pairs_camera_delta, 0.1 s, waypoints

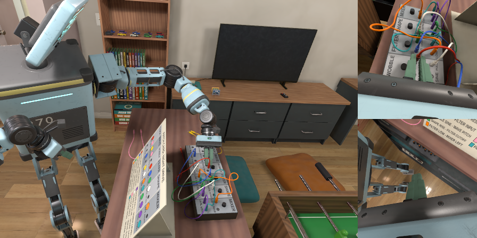R -415 137 823, 28 50 82, 77 39 -50, 0. L 133 196 978, -3 96 -28, -100 -5 -5, 8. Base. Camera 781, 7 -83 -55

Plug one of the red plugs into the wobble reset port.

R: position x=+0 y=-1 z=+0 rotation rx=+0.4 ry=-0.3 rz=+0.0 grip=+1 | L: position x=+0 y=+2 z=+1 rotation rx=+0.1 ry=+0.2 rz=+0.0 grip=-8 | base forward=+0 left=+0 turn_left=+0.0
